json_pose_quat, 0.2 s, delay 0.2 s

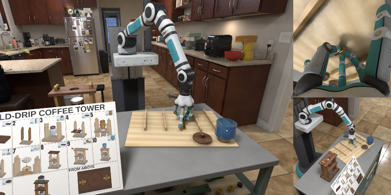R 583 247 26, 0 0 -100, 25 97 0, 8, tips 0 -12 145, 106 -34 135, 6 9 146, -6 10 145, -105 -34 136. Base. Camera 1380 -133 502, -91 19 -37, 21 98 -2
{"arm": {"position": [0.583, 0.247, 0.026], "rotation": [0.000, 0.125, 0.992, 0.001], "gripper": 0.008, "thumb": [0.000, -0.012, 0.145], "index": [0.106, -0.034, 0.135], "middle": [0.006, 0.009, 0.146], "ring": [-0.006, 0.010, 0.145], "little": [-0.105, -0.034, 0.136]}, "base": [0.000, 0.000, 0.000]}

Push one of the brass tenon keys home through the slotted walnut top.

{"arm": {"position": [0.583, 0.247, 0.044], "gripper": 0.000, "thumb": [0.000, 0.006, 0.133], "index": [0.100, -0.032, 0.140], "middle": [-0.004, -0.005, 0.134], "ring": [0.003, -0.004, 0.135], "little": [-0.099, -0.032, 0.140]}}
